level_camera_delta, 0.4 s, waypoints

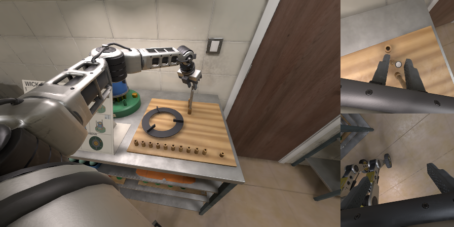R 432 266 -115, 0 100 0, 84 0 -54, 110. L 126 309 589, 33 87 37, 76 0 -65, 29. Base. Head 33 41. Camera 479, 0 66 75, 100 0 0

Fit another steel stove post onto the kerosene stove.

R500500500 L500508500500500500500 B500500500
